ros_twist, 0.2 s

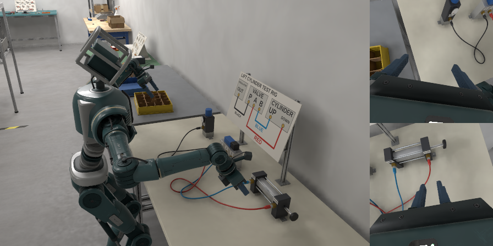R 449 -596 181, 56 0 -83, 0 -100 0, 28. L 370 359 233, 52 -28 -80, -48 -88 -1, 110. Base. Camera -81 -1405 907, 31 84 -44, 94 -34 1

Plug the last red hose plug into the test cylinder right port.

right_twist: {linear: {x: -0.140, y: -0.003, z: 0.096}, angular: {x: 0.00, y: 0.00, z: 0.00}}
right_gripper: {position: 0.028}
left_twist: {linear: {x: 0.000, y: 0.000, z: 0.000}, angular: {x: 0.00, y: 0.00, z: 0.00}}
left_gripper: {position: 0.110}
cmd_vel: {linear: {x: 0.000, y: 0.000}, angular: {z: 0.00}}
